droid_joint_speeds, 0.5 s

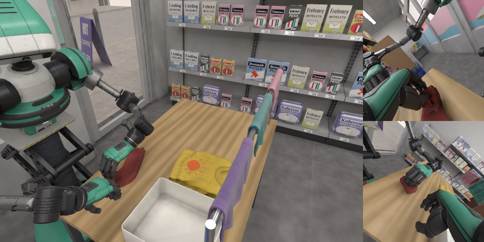R joints 80 42 -60 68 114 -83 -75, 585 -175 97, -1 17 -98, -9 98 17, 35, tips 15 22 124, 21 72 125, 4 72 125, -13 72 121, -27 75 110. L joints 58 24 -49 86 102 -74 -66, 476 -47 52, -12 -39 -91, 25 88 -40, 1, tips 16 -41 122, 21 -57 125, 5 -57 124, -12 -53 122, -28 -55 109. Torso joints 171. Base. Camera 1003 -428 666, -40 74 -55, 88 47 -2

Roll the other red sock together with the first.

[0.00, 0.00, 0.00, 0.00, 0.00, 0.00, 0.00, 0.64, 0.000, 0.000, 0.000, 0.000, 0.000, 0.000, 0.000, 0.000, 0.000, 0.000, 0.000, 0.000, 0.000, 0.000, 0.000, -0.18, 0.00, 0.15, -0.10, 0.20, 0.02, -0.25, 1.00, 0.000, 0.000, 0.000, 0.000, 0.000, 0.000, 0.000, 0.000, 0.000, 0.000, 0.000, 0.000, 0.000, 0.000, 0.000, 0.000, 0.000, 0.000, 0.000]
